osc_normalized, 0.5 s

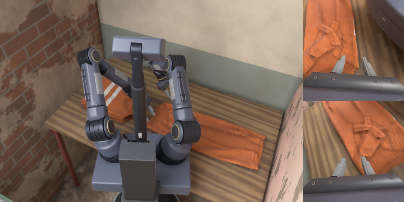R 512 -155 118, -31 -52 -80, -64 73 -23, 44. L 334 -19 105, -28 -52 -81, -79 60 -12, 46. Base. Camera -759 -82 1340, 70 4 -71, 5 -100 0

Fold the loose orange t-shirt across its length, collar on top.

[0.081, 0.221, -0.139, -0.054, 0.281, 0.425, 0.15, 0.011, 0.066, -0.119, -0.104, 0.216, 0.283, 0.16, 0.000, 0.000, 0.000]
